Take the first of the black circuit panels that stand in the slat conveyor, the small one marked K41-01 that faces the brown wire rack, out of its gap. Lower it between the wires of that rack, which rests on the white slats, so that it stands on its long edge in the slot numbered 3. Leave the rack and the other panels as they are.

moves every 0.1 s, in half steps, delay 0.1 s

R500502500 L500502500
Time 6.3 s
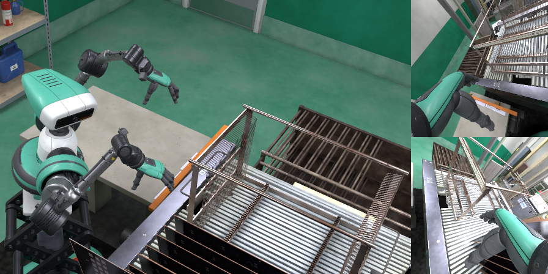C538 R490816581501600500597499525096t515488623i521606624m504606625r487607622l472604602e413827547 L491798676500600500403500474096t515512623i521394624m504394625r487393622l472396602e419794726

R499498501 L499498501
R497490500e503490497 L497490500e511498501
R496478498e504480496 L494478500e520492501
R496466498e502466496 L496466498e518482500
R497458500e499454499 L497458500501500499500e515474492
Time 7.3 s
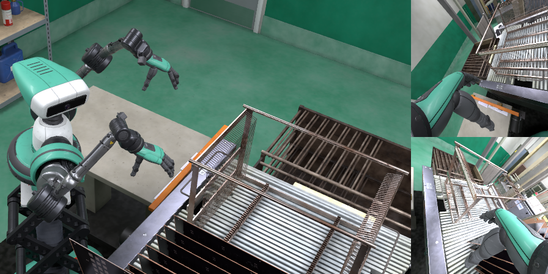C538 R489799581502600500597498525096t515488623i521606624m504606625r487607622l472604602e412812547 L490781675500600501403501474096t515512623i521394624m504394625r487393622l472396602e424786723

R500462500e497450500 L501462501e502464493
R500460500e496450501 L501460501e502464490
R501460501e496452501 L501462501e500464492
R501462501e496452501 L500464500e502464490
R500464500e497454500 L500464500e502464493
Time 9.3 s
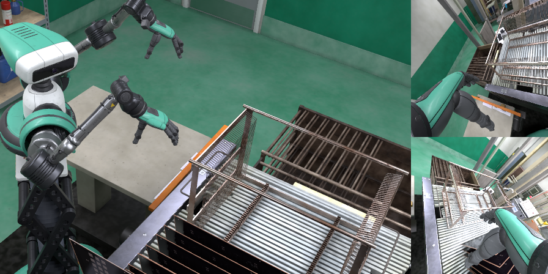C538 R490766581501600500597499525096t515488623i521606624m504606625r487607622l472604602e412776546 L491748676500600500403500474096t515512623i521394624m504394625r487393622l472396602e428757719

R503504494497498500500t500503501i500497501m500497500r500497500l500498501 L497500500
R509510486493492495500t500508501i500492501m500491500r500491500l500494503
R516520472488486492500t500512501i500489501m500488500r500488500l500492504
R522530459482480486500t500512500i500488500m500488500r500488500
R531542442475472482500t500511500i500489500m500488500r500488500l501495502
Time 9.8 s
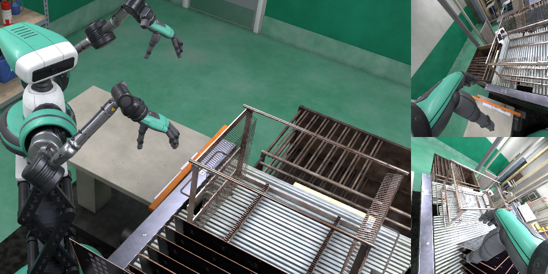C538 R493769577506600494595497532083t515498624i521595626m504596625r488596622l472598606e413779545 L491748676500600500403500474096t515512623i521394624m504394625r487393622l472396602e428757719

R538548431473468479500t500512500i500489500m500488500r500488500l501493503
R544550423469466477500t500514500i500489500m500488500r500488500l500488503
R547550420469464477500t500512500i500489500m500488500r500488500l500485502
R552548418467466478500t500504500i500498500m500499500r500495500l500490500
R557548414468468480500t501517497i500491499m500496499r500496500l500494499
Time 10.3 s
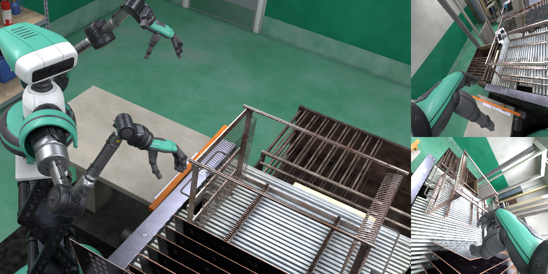C538 R503778559527593476582490557049t515515624i521579626m504579625r488579622l472583610e428806545 L491748676500600500403500474096t515512623i521394624m504394625r487393622l472396602e428757719

R560540411468470480500t500501500i500496500m500497500l500500499
R563530414471470480500t500505499i500495499l500498500
R564518421477476483500t501516496i500489498m500492499
R564512431481480485500t500497501i500501500m500499500
R561508439484484488500
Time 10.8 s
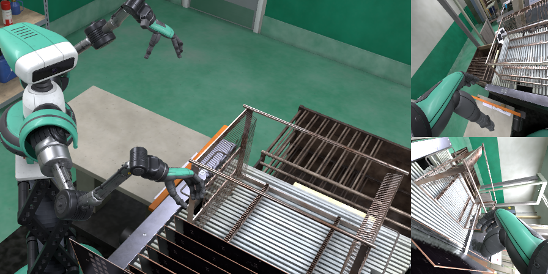C538 R522787535551578465561496579023t516531622i521567624m504571625r488575622l473577609e433813547 L491748676500600500403500474096t515512623i521394624m504394625r487393622l472396602e428757719

R555506448489488491500t499488502
R548502454492492491500
R550502460493494493500e566482540
R556510458492494494500e568468549 Le500498497
R560516459493494495500
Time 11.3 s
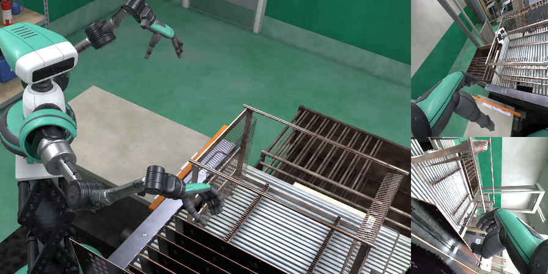C538 R534788523559572464553498585039t515520624i521574625m504574625r488575622l473577609e441805552 L491748676500600500403500474096t515512623i521394624m504394625r487393622l472396602e428757719

R550520463494498497500
R535518474496500498500
R519516483
R509512489499500499500
hold
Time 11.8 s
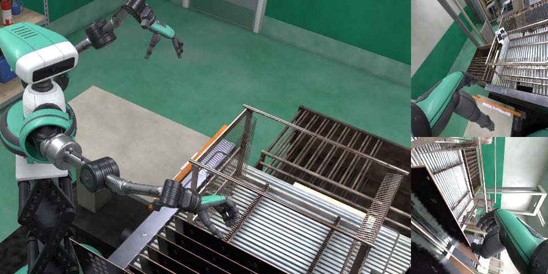C538 R546793516562570464550500586040t515519624i521574625m504574625r488575622l473577609e451791561 L491748676500600500403500474096t515512623i521394624m504394625r487393622l472396602e428757719

R500504497
hold
hold
hold
hold
hold
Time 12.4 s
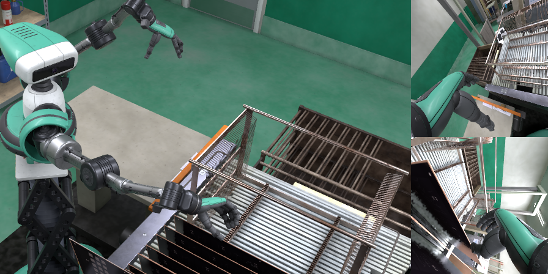C538 R547793515562569464550500586040t515519624i521574625m504574625r488575622l473577609e451789562 L491748676500600500403500474096t515512623i521394624m504394625r487393622l472396602e428757719

hold
R497510500t500503500i500497500m500497500r500496500l500496500
R500520500t500505500i500496500m500495500r500495500l500495500
R504534496500502500500i500496500m500495500r500495500l500495500
R510544496501502499500t500504500i500496500m500495500r500495500l500495500
R518546500t500504500i500496500m500495500r500495500l500495500
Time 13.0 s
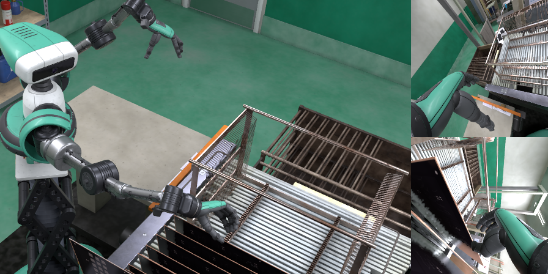C538 R547798514562569463551500586031t515524624i521570625m504569625r488570622l472571609e451794560 L491748676500600500403500474096t515512623i521394624m504394625r487393622l472396602e428757719

R525538507499500496500i500496500m500495500r500495500l500495500
R533522522t500504500i500496500m500495500r500495500l500495500
R539512535499500496500t500504500i500496500m500495500r500495500l500495500
R544502543497500494500t500499500i500496500m500495500r500495500l500495500
R546504539495502491500t500498500i500496500m500495500r500495500l500495500
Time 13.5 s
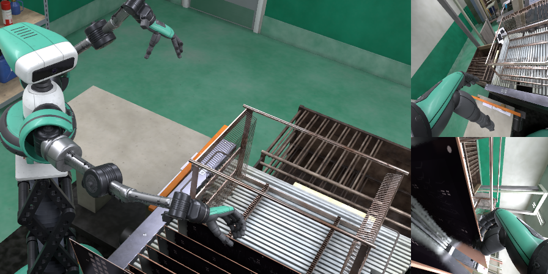C538 R555804519564567463551499586019t515528625i521563625m504561625r488562622l472563609e453798562 L491748676500600500403500474096t515512623i521394624m504394625r487393622l472396602e428757719

R548512521491504487500t500498500i500496500m500495500r500494500l500495500
R549520504488506484500i500495500m500495500r500494500l500495500
R548526494487506479500i500495500m500495500r500494500l500495500
R546526491487506479500i500495500m500495500l500495500
R536522492488506484500i500495500r500497500
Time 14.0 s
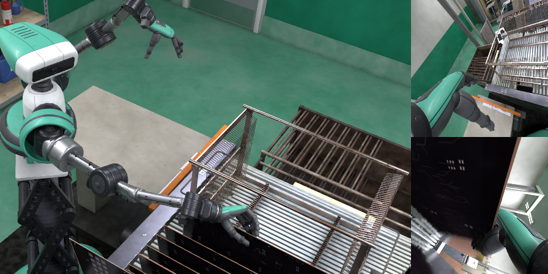C538 R567807522569556455555500584015t515525625i521557625m504554625r488554622l472556609e457802566 L491748676500600500403500474096t515512623i521394624m504394625r487393622l472396602e428757719

R523514493491504490500i500495500
R510512496t500509499i500498499m500499499r500496500l501496500
Rt502522494i499493496m500496497
Rt504534486i499486492m501492495
Rt505537481i499483491m501491495
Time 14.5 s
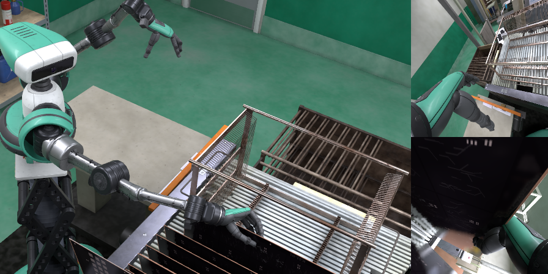C538 R572808521572548450557501582002t515533623i521550624m504549624r487549622l472550609e458801568 L490748676500600500403500474096t515512623i521394624m504394625r487393622l472396602e428757719

Ri498486492
Rt505535481i497485492m500491496r501494497
R506512497499498496500i498484492r501493496
Rm500490495
Rr502495497
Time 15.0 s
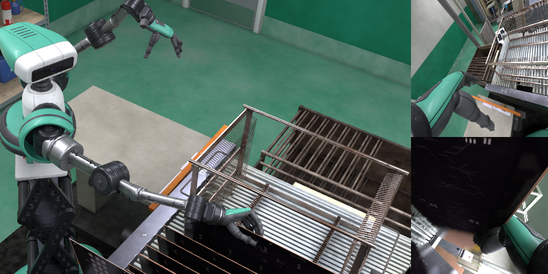C538 R572808520571549449558501582000t516536623i521547623m505547624r487547621l473549609e458801568 L490748676500600500403500474096t515512623i521394624m504394625r487393622l472396602e428757719

hold
R506510495
R506504497m502492495r500497498
R504496499
R500486500
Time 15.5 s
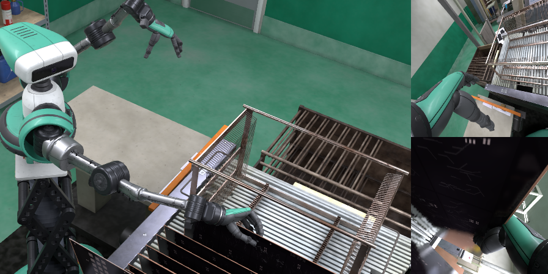C538 R572808521571549449558501582000t516536623i521547623m504547624r488547621l473549609e458801568 L490748676500600500403500474096t515512623i521394624m504394625r487393622l472396602e428757719

R496472501497498497500 L499502496503502497500
R491458505 L493502493506506495500e493492504
R484446512497500497500 L484500488510512491500e490488509
R478436520 L477500483515518487500e488486516
R476430527496500496500t500535481i498484491m501490495r501497499 L474500475519524480500e485482522
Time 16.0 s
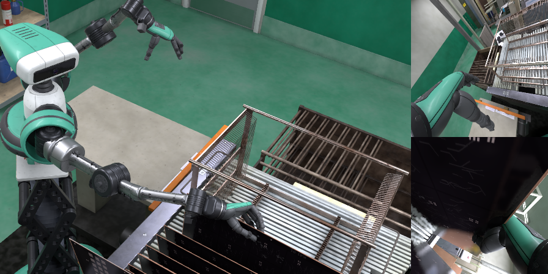C538 R571801521571549449557503582000t519536623i521547623m504547624r487546621l473549609e458801567 L491748673504600506402506480096t515512623i521394624m504394625r487393622l472396602e427756720

R474430531 L475500466522528477500e476476521
R471428537 L476504462525530477500e472472520
R469424544499500499500 L475504460527530476500e475478517
R465418551 L474504462527530476500e484486515
R462414556t499534481i499482490m500490494 L472504463525532474500
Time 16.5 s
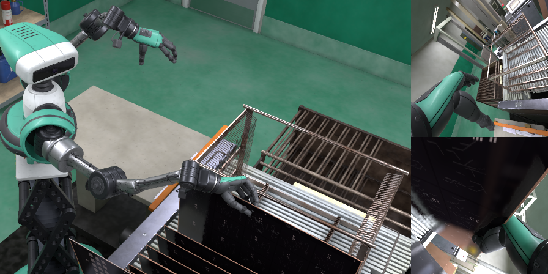C538 R564783530571548448557504582000t519537623i520547623m505547624r488545621l473549609e456803565 L486748664528593524404527509096t515512623i521394624m504394625r487393622l472396602e422751726

R462410559497500497500 L472502466525532474500
R462412559 L472502466525532474500
R462412559496500498500 L474504465527530476500
R463412558t498534481m499490493 L475504463525530477500
R463414558 L475506463527530476500
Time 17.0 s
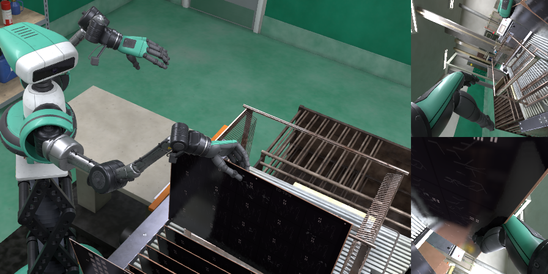C538 R555761545571548447557506582000t519537623i520547623m506546624r488545621l473549609e457798566 L481748654556577532419540543096t515512623i521394624m504394625r487393622l472396602e420750729

R460414557 L474506465527532476500
R460414560497500497500 L474506465527532476500
R460412560t497534481r500499500 L475504466525532474500
R460414557496500498500 L476506468525532474500e494498514
R462416556 L478506469527530476500
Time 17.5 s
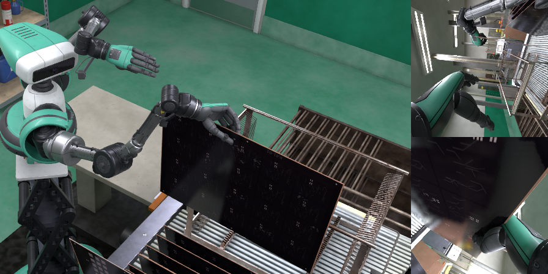C538 R546740559570547447557506582000t519537623i520547623m505547624r488545621l473549609e459786573 L476748644579554529446542573096t515512623i521394624m504394625r487393622l472396602e420750731

R462420553 L476506468527530476500
R461422549t496534481 L476504468527532476500
R461428546497500497500 L476506468527532476500
R461432543 L478506466525532474500
R461434540 L479506468525532474500
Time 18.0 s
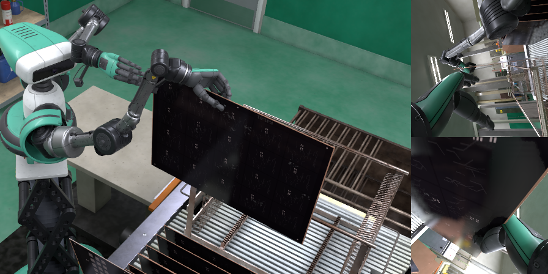C538 R538721571570547447557508582000t518537623i520548623m505547624r487545621l473549609e458770583 L471748634595529514477530593096t515512623i521394624m504394625r487393622l472396602e419750734

R461436538 L480504469527532476500
R464442535 L479504471527530476500
R467446532497500494500t496534481i499481489m500489493 L479504471525530477500e498502510
R470454527 L482506474521526481500e497500508
R476464521 L487504479516520485500
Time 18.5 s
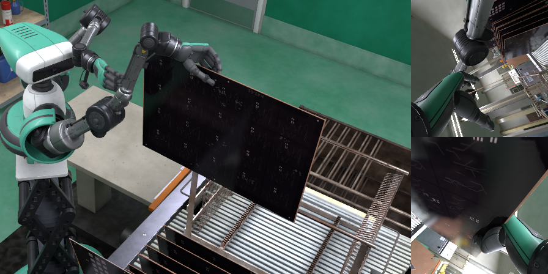C538 R530708579570547447557507582000t518537623i520548623m505547624r487546621l473549609e451756591 L467748626599508494505510599096t515512623i521394624m504394625r487393622l472396602e420752737

R484476515 L492502488510512491500
R490484509t495534481i498482489r501498499 L496502496504506496500
hold
R496496504
hold
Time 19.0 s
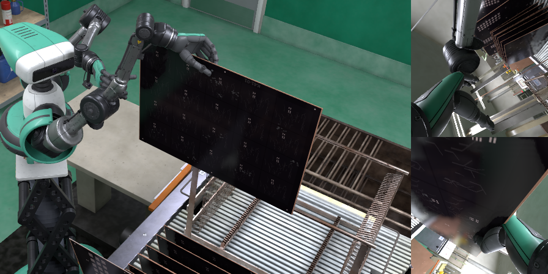C538 R527702582571546447557507582000t516537623i521548623m504547624r488546621l473549609e446750595 L466748622599502484516501599096t515512623i521394624m504394625r487393622l472396602e420752738

hold
hold
R494496503499500499500 L496500501
L494500503
L491500502
hold
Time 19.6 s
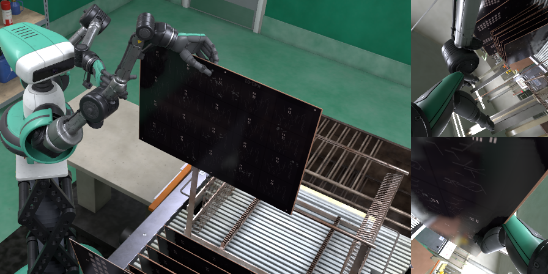C538 R527702582571547447557508582000t516537623i521548623m504547624r488546621l473549609e446749596 L466748622599502484516501599096t515512623i521394624m504394625r487393622l472396602e420752738

hold
hold
L510502499501500499500
Rt496533482m501488492r500499500 L524500494503502497500
L546498485506502497500
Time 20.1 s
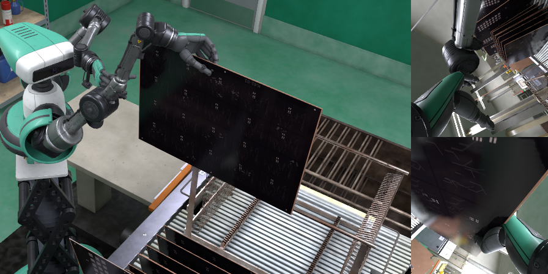C538 R527702582571547447557508582000t516537623i521548623m504547624r488546621l473549609e446749596 L466748622599502484516501599096t515512623i521394624m504394625r487393622l472396602e420752738

L562496476507502499500
L572498470
Rr501497499 L573500464501500499500
L570502461e517508450
L561502464e504498451
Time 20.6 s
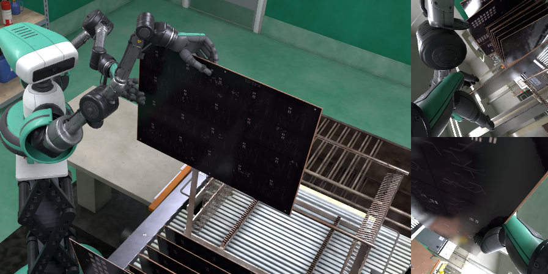C538 R527702582571547447557508582000t516537623i521548623m505547624r488547622l473549609e446749596 L482747615599502483517497599096t515512623i521394624m504394625r487393622l472396602e424754730

L548502473e492490459
L532500482e494492470
L516500491
L507500496
R497496506497500497500 L507502502
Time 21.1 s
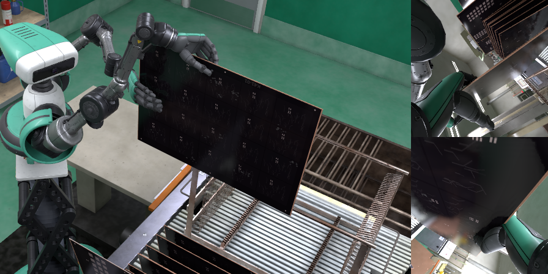C538 R527702582571547447557507582000t516537623i521548623m505547624r488546622l473549609e446749596 L494747608599502483517497599096t515512623i521394624m504394625r487393622l472396602e425753720

R500492508496500496500 L508500503497500497500
R501486516493500493500 L512500505495500494500
R502482520493500490500 L517500507493500493500
R506476527491498487500 L525498510492500488500
R508474530489498485500 L532498512491500487500
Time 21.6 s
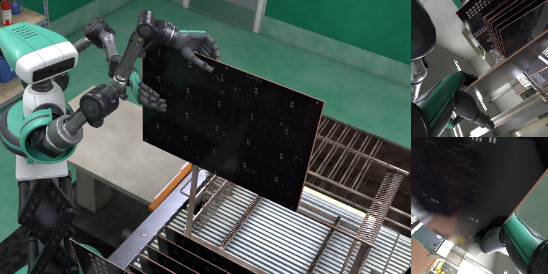C538 R528700584572543445557508582000t516537623i521548623m505547624r488546622l473549609e446749597 L498747608599498483517499599096t515512623i521394624m504394625r487393622l472396602e427756720

R507474534487498485500 L536500513488500487500e524532503
R508476536485498484500 L536500513488498487500e521530503
R508478533487498482500 L535502512489498485500e524536500
R510480529488500484500 L535500509489500485500e524538497
R511484525489500485500 L538502506491500487500e519534491
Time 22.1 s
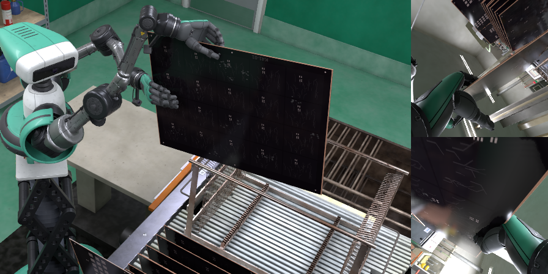C538 R532694591576529443557510581000t516537623i521548623m505547624r488546622l473549609e448750600 L506746611598486485516505599096t515512623i521394624m504394625r487393622l472396602e434765721

R512486522489500485500t497532483i498480489r500498499 L539502505491500487500t500501500e516530488
R515488519491498487500 L539504505492500488500e515530487
R518488516492498485500 L540502502495500488500
R519490515492498485500 L542504502495500488500e517540477
R518492514494500487500 L542504502493500490500e516538472
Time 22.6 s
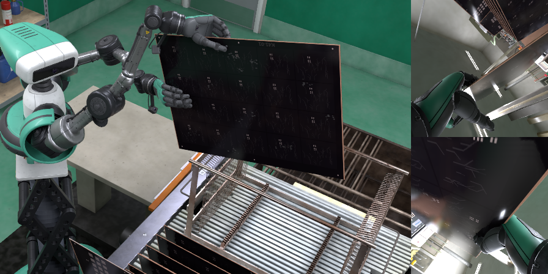C538 R537690596579516441558509581000t516537623i520548624m505547624r488546622l473549609e450752602 L518746612595473486517511598096t515513623i521394624m504394625r487393622l472396602e439774718

R518496514492500488500 L540508502493500490500e513536472
R516500512492500488500i499480488 L534510502495500491500e511536474
R514504509493500490500 L530514503496498493500e508534476
R512510508495498491500 L524516503497500494500t500499500e507530481
R510512508 L518518502e505524485
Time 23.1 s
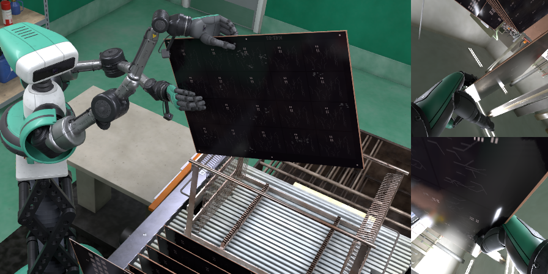C538 R543690599580507440559509580000t515537623i520548624m505547624r488546622l473549609e453755603 L528748612593465488518514597096t515513623i521394624m504394625r487393622l472396602e442783711

R507512505497500494500 L513516502499500499500e503518489
R501508504 L507512502e502508490
R497504503 L501508501499500499500e500502494
hold
R494498503 L497502503
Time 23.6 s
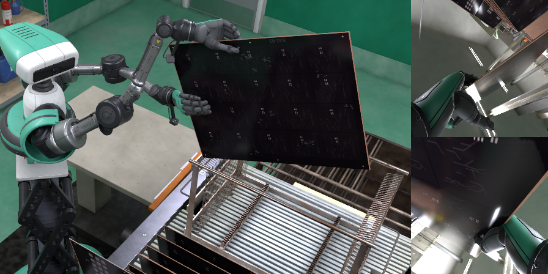C538 R546693599580505440559508580000t515537623i520548623m505547624r488546622l473549609e457759601 L532751612592463488518515597096t515512623i521394624m504394625r487393622l472396602e443788709

hold
hold
Lt500499500
hold
Lt501498500
Lt501497500
Lt501497501
Lt500498501
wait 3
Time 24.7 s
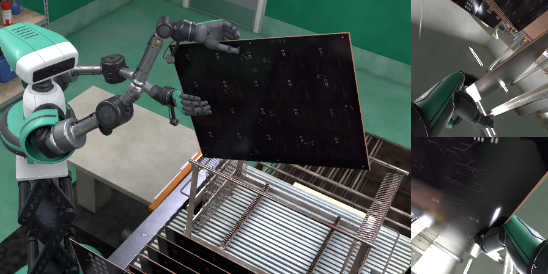C538 R546693599580505440559508580000t515537623i520548623m505547624r488546622l473549609e457759601 L532752612592463488518515597096t516508624i521394624m504394625r487393622l472396602e443788709

hold
Lt499500499
hold
hold
Rt498532483i498479487 Lt500500501
Lt500500501
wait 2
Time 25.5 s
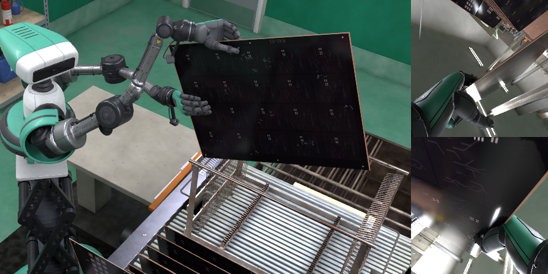C538 R546693599580505440559508580000t516537623i521548623m505547624r488546622l473549609e457759601 L532752612592463488518515597096t515508624i521394624m504394625r487393622l472396602e443788709

Lt501501499
hold
hold
Lt500499500
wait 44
Rt498531484i498478486r501498498
hold
hold
hold
Rt498532484i498478486r500499500
hold
hold
hold
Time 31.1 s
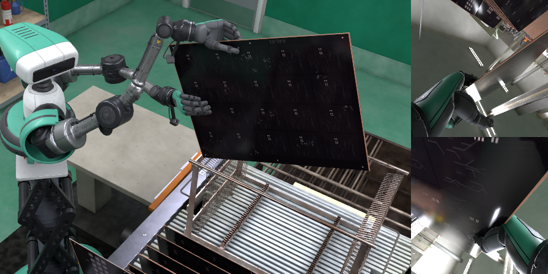C538 R546693599580505440559508580000t516536623i521547623m505546623r488546621l473549609e457759601 L532752612592463488518515597096t516507623i521394624m504394625r487393622l472396602e443788709

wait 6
L496500501
R494496500 L496500498
R493498495 L496500496e496486493
R492498494497498497500 L496500493e495484491
R493498495 L495500494e496488493
R493498498 L496502496e496490493
hold
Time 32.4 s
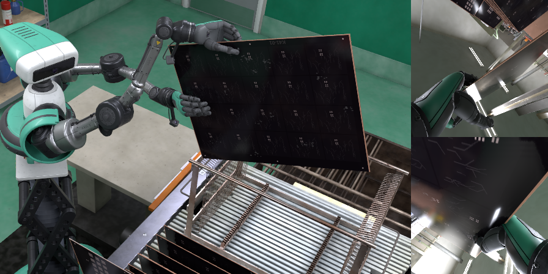C538 R546693598580505441559508580000t516536623i521547623m505546623r488546621l473549609e457759600 L532752611592463488518515597096t516507623i521394624m504394625r487393622l472396602e442786708

hold
hold
hold
hold
hold
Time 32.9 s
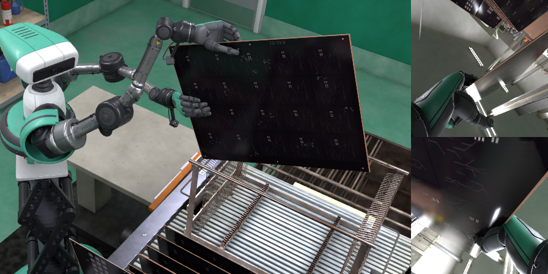C538 R546693598580505441559508580000t516536623i521547623m505546623r488546621l473549609e457760600 L532752611592463488518515597096t516507623i521394624m504394625r487393622l472396602e442785707

Lt499500500
hold
hold
hold
hold
Lt501500500
Rr500500501
hold
hold
Rr500499499
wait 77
R496500501 L497502500
R497502500 L499504501
R501508499499500499500 L501510499500498503500
R506514497 L503514497
R510520493500498500500t499532484i498477485m500489493 L503518494503500503500
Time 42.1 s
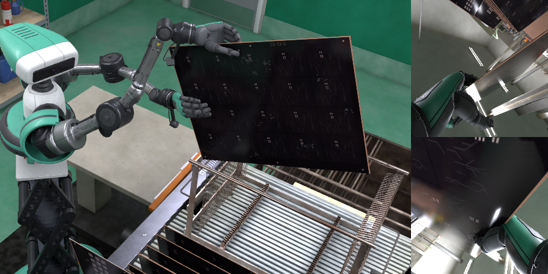C538 R547694597580505441559508580000t516536623i521547623m505546623r488546622l473549609e457760599 L532752611592463489518515597096t516507623i521394624m504394625r487393622l472396602e442785707

R513524491501498501500 L507522496501500504500t499500500
R518526490500500503500 L510524496503500506500
R520528490500500503500 L512526495503500506500
R525532489500500503500 L513530494503500506500
R527536489500500503500 L515532492501500507500
